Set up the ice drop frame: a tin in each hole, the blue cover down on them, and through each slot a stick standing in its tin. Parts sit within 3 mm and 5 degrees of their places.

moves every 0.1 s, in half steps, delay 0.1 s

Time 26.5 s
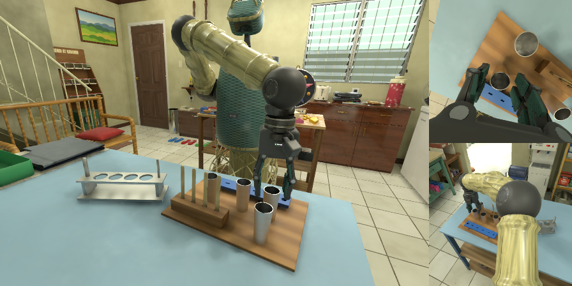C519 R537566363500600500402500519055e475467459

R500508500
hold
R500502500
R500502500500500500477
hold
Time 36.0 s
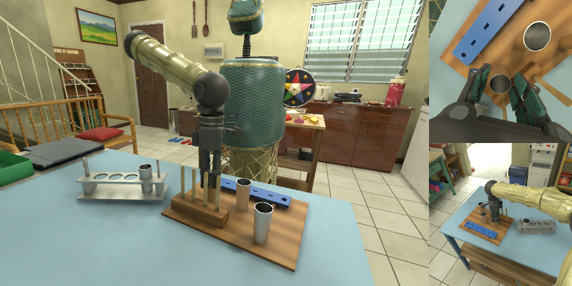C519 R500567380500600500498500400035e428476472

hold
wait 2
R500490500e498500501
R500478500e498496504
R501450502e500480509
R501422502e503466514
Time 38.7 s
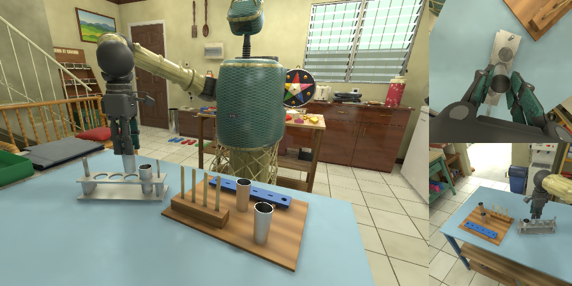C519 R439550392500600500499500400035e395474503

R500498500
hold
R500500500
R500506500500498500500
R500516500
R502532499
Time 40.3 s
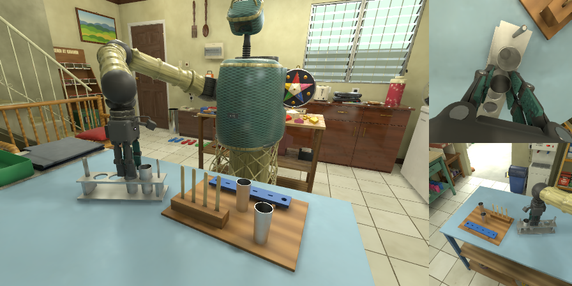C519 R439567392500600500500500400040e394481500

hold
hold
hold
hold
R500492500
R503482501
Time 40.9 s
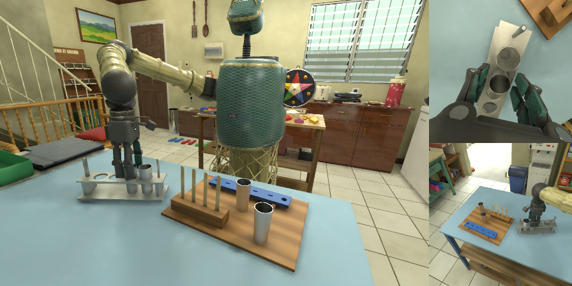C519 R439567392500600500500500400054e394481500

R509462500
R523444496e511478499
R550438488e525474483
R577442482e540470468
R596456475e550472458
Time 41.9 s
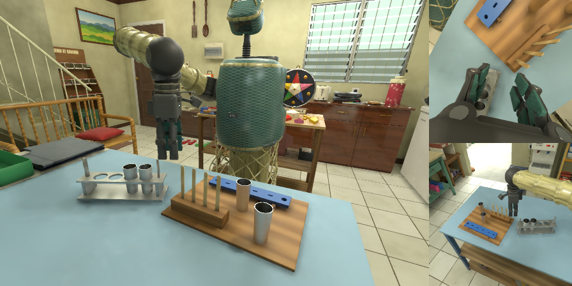C519 R478549383500600500500500400054e415470484

R605500475e568496450
R605500475e569500452
R607500474e572502452
R605504475500502500500e573504454
R595512476e568510457
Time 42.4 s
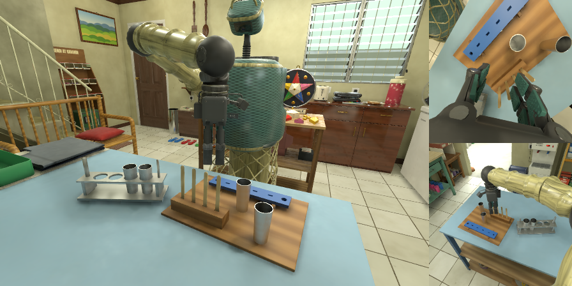C519 R507549376500600501499501400054e435470470

R583524481e559518462
R559532487
R536536491
R517532497
R504524500
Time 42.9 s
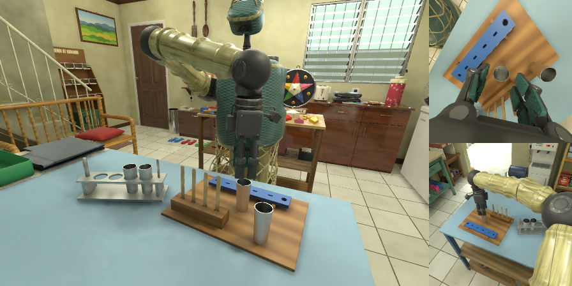C519 R521557373500600501499501400054e446475463

R500514500
R500506500
hold
hold
R500506500
R502514499
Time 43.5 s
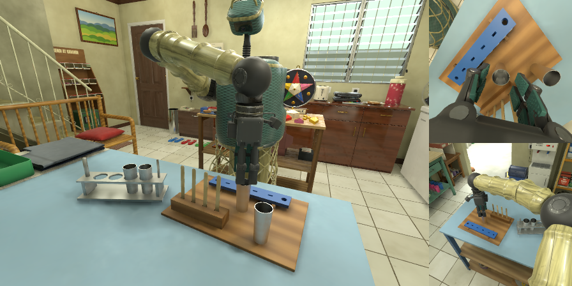C519 R521560373500600500499500400054e446476463

R502524499
R499528498
R500526500e494518497
R500520500
R500512500
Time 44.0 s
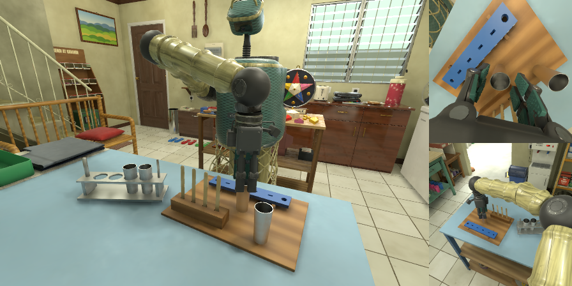C519 R522566373500600500499500400054e445479461

R500504500
R500502500
R500502500499500498477
R500500500
hold
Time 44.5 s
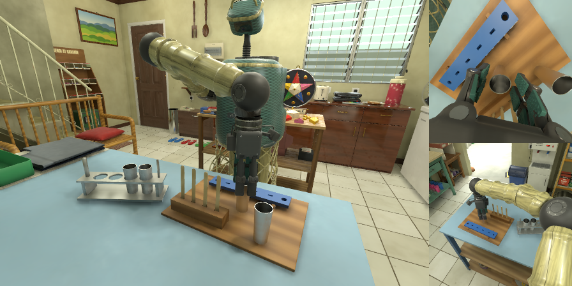C519 R521567373501600500499500400048e445480462

hold
hold
hold
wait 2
R500490500
R500478500
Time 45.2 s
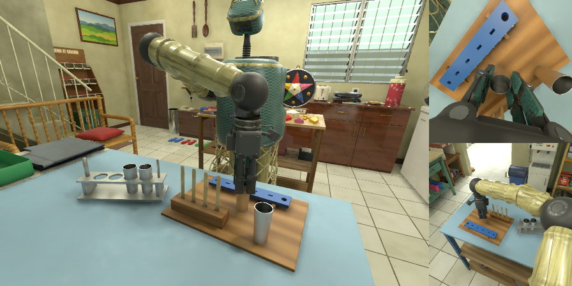C519 R521567373501600500499500400035e445479462

R501450502
R501424502e502466512
R497404502e500460516
R488400502e496458521
R462412510e477462529
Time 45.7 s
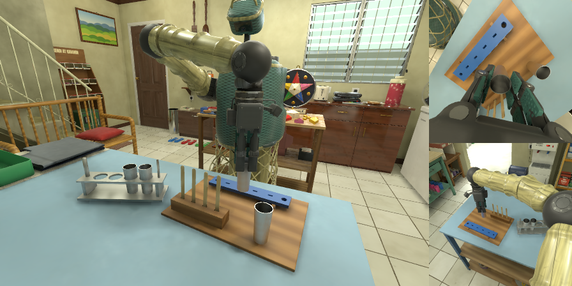C519 R520546373501600500499500400035e445470466

R434430514e459468537
R410454519e440480541
R398474523e431490544
R394490523501498502500e427496546
R394498523e431502544
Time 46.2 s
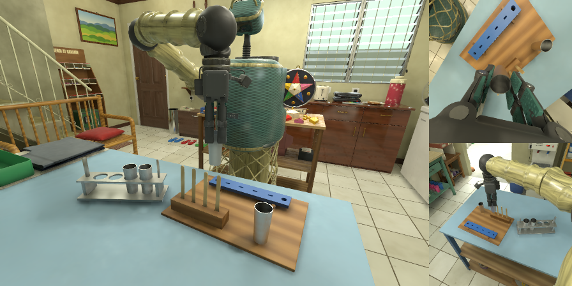C519 R499535377501600500499500400035e432465475

R394500523e432504546
R394500523e435504548
R393498522500500500500e438506549
R394500523e441508550
R394500523e445508549
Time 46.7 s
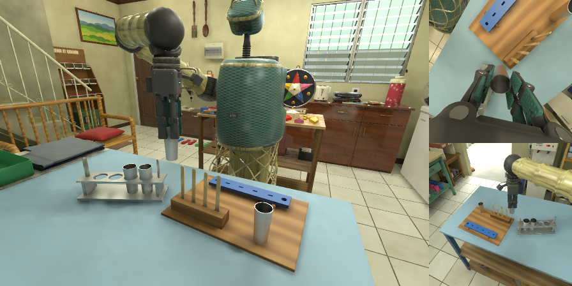C519 R467535384500600500500500400035e410467490

R393500522e449508547
R393498522e450510546
R395500522e453512547
R402508521e457516542
R412520520e462520535
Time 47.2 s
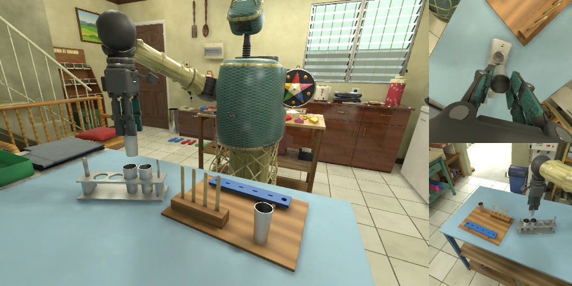C519 R438536390501600500500500400035e397470503

R434540514
R458558510
R479556503
R493544499
R500526500
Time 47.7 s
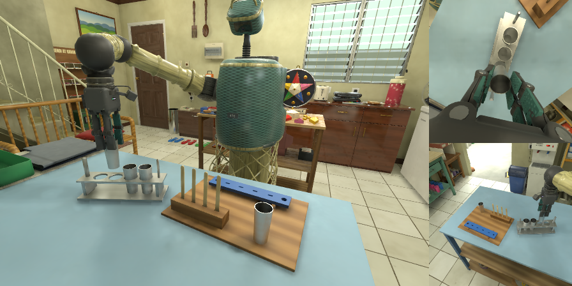C519 R427549392500600500500500400035e392476506

R503512501e495512498
R503504501
hold
hold
hold
hold
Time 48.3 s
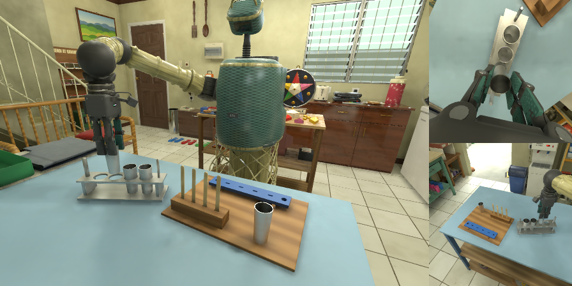C519 R428550392500600500500500400035e391477506

R501506502
R501516502
R501530502
R500542500
R500550500
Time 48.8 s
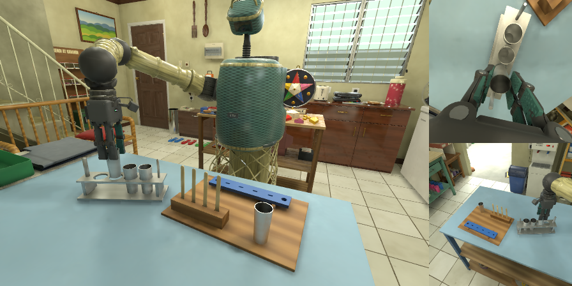C519 R428555392500600500500500400035e391478506

R500550500e494526494
R501540502
R500528500
R500516500
R503510501500498500500
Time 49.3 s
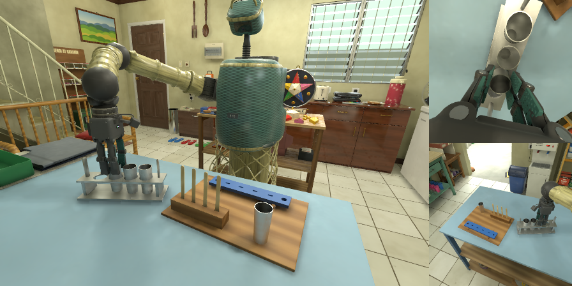C519 R427566392500600500500500400035e390484504

hold
R500502500500500500519
hold
hold
hold
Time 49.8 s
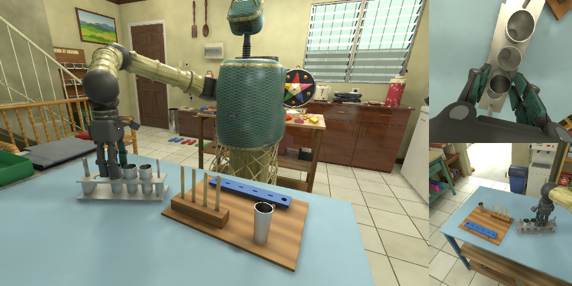C519 R428567392500600500500500400054e390484504

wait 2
R503492501
R503482501
R505462497
R512444493e509480500
R537434484e520476486
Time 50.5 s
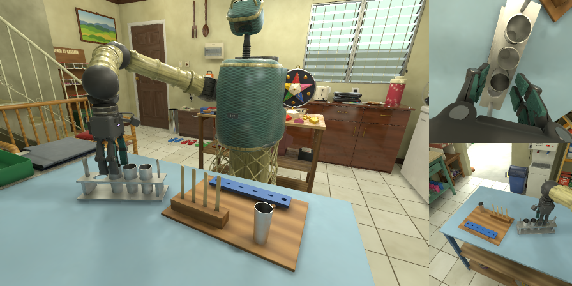C519 R428561392500600500500500400054e391481504

R562438472e535472469
R584452462e549474452
R594468456e557480442
R600482453e560488439
R600492453e561496438
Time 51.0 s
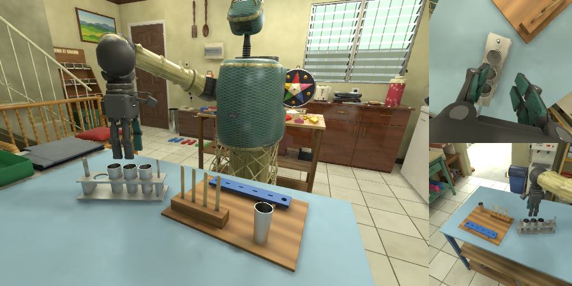C519 R448548383500600500500500400054e404475492

R601498455e564500439
R601500455e567502439
R600500453e569502440
R600500453e573504443
R601500455e576508443
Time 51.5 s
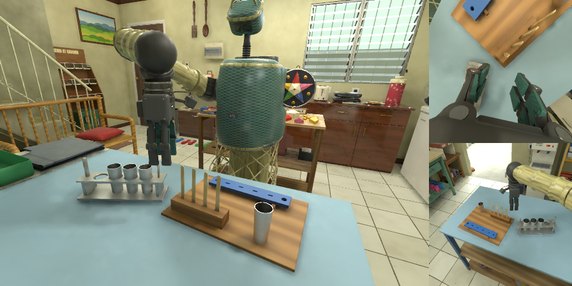C519 R475548370500600500500500400054e423475475

R601500455500502500500e580510446
R600500453e583512448
R600500453e586512454
R599502456e589516454
R599504456e591520458
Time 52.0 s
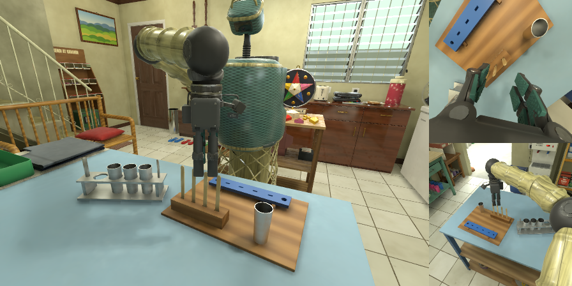C519 R500548359500600501499501400054e442478464

R596516455e592530459
R589528459e588534464
R571538467e574534472
R551538476e554532478
R529532486
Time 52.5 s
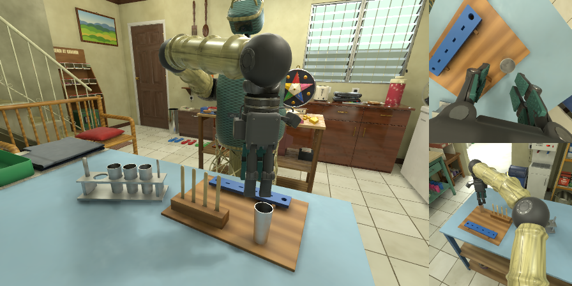C519 R526555347500600501499501400054e469488452

R515526494497500499500
R503514498
R500506500
hold
hold
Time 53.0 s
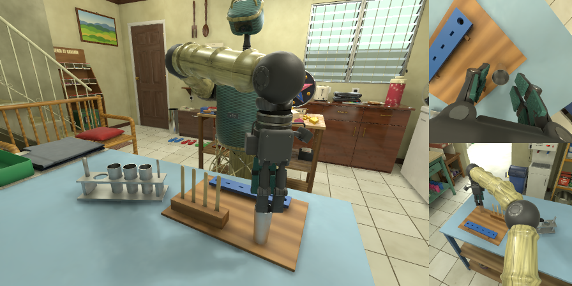C519 R529559346500600500499500400054e471490451

hold
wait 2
R498506501
R497514499
R497524499
R499528498
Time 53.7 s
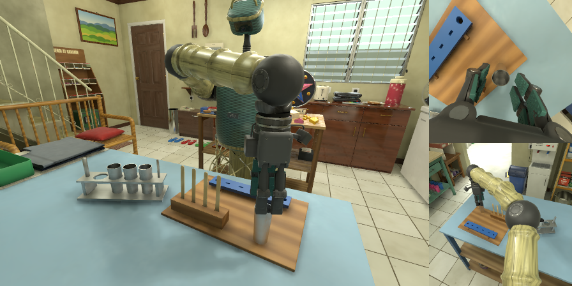C519 R528561346500600500499500400054e470491451

R500526500
R500520500
R500512500
R500506500
hold
